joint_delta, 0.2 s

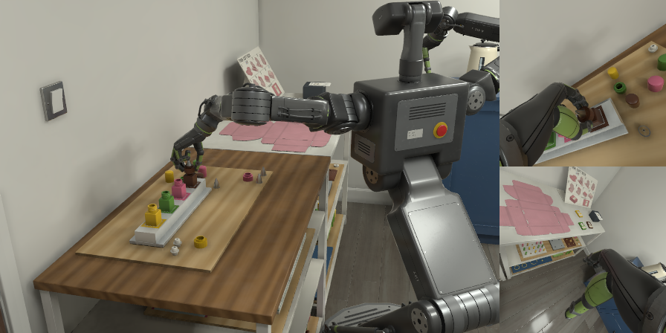R joints -1 114 33 122 -78 74 -136, 382 -307 314, 0 0 -100, 100 0 0, 96, tips 15 -12 123, 21 106 124, 4 106 125, -13 107 122, -28 104 102. L joints 54 116 -66 117 62 -62 78, 292 599 112, 0 -1 -100, -49 -87 0, 27, tips 16 -26 124, 24 -67 125, 6 -69 125, -9 -40 61, -21 -40 55. Torso joints 343. Base. Camera -1220 925 707, 88 -31 -36, -34 -94 -3

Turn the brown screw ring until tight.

L504545463472607674225485t499481495i499509498m500510497r499500498l500500499 B500500500
